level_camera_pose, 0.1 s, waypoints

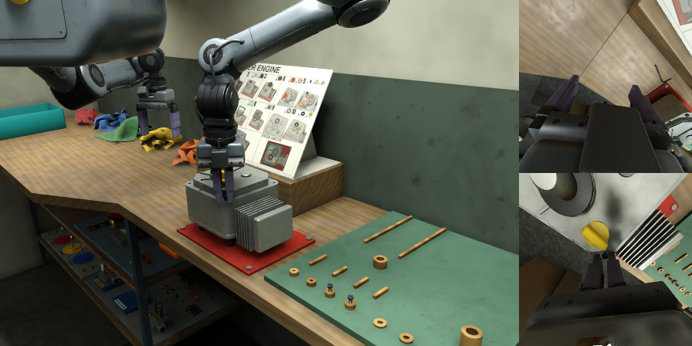R -89 375 896, 0 100 0, 100 0 -1, 13. L -304 328 1286, 0 100 0, 94 0 -34, 94. Base. Camera 521, -1 34 94, 100 4 0
R478594474500600500600500499013 L424582572500600500594500466094 B500500500

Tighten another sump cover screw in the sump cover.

R479594474500600500585500553007
